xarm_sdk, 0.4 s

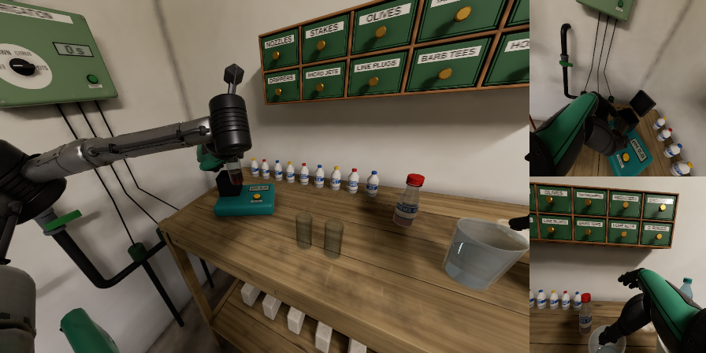R 552 -163 199, 60 51 -62, 80 -28 53, 96, tips 15 -12 123, 21 106 124, 4 107 126, -13 106 122, -29 105 102. L 503 354 225, 79 19 -59, 24 -97 1, 20, tips 14 -21 124, 15 -68 125, 7 -45 62, -11 -43 56, -22 -42 51. Head 30 16. Camera 179 47 368, 75 49 -44, 49 -86 -11
right.set_servo_cartesian([552.5, -163.3, 198.6, 139.3, -35.1, 96.9])
right.set_gripper_position(850)
right.move_thumb(14.7, -11.8, 123.0)
right.move_index(21.0, 105.5, 124.2)
right.move_middle(3.6, 106.5, 125.6)
right.move_ring(-12.9, 106.4, 122.0)
right.move_little(-28.5, 104.6, 102.1)
left.set_servo_cartesian([503.2, 354.4, 224.9, 179.4, -53.8, 14.3])
left.set_gripper_position(179)
left.move_thumb(14.5, -21.5, 124.2)
left.move_index(15.1, -68.4, 125.4)
left.move_middle(6.7, -44.9, 62.4)
left.move_ring(-10.6, -42.6, 55.8)
left.move_little(-22.2, -42.1, 51.2)
head.move(30.4, 15.7)

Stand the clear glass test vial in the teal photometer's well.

right.set_servo_cartesian([552.6, -163.5, 198.6, 139.3, -35.1, 96.9])
right.move_thumb(14.7, -11.9, 122.9)
right.move_index(21.0, 105.7, 124.2)
right.move_middle(3.6, 106.7, 125.6)
right.move_ring(-12.9, 106.6, 121.9)
right.move_little(-28.2, 104.0, 102.0)
left.set_servo_cartesian([508.6, 421.1, 228.2, 178.6, -59.5, 26.7])
left.set_gripper_position(49)
left.move_thumb(15.5, -37.2, 120.5)
left.move_index(17.0, -52.9, 121.6)
left.move_middle(6.7, -44.9, 62.3)
left.move_ring(-10.8, -42.8, 55.6)
left.move_little(-21.8, -42.1, 51.2)
